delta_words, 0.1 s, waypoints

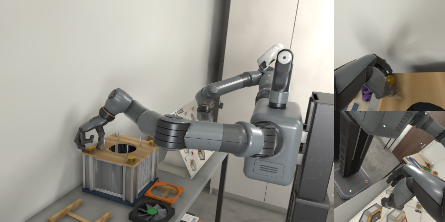R 219 562 1388, 0 100 0, -1 0 -100, 44, tips 17 16 123, 26 77 124, 6 77 124, -13 40 66. L -266 503 1130, 0 100 1, 98 0 18, 39, tips 17 -18 123, 26 -74 124, 6 -74 124, -13 -40 66. Base. Camera 697, 2 29 96, 100 -6 0

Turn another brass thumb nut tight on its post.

R up 1 near 1 tipaway 0 open 1t499500500i500501500m500500500r500500499 L left 1 up 1 near 1 tipaway 0t500501500i500500500m500499500r500500499 B500500500
